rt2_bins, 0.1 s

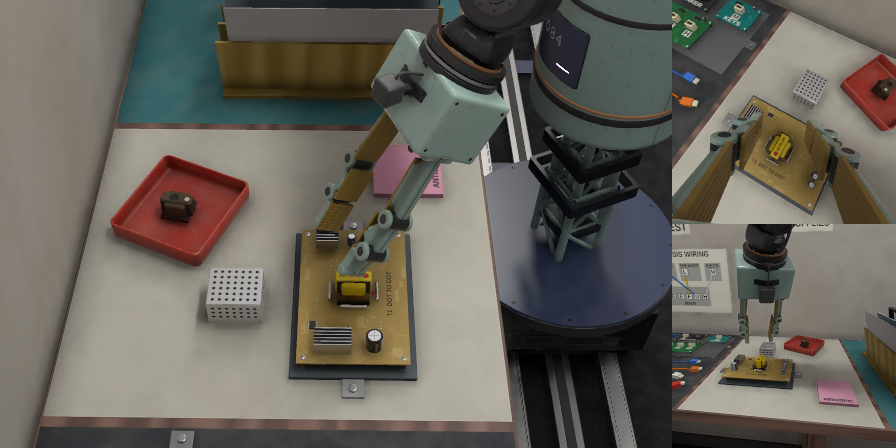R 712 392 135, 51 1 -86, -3 -100 -2, 63. Base. Camera 993 1016 941, -26 -60 -75, -92 39 0

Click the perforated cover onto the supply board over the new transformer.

0 136 125 129 128 130 144 157 128 128 128
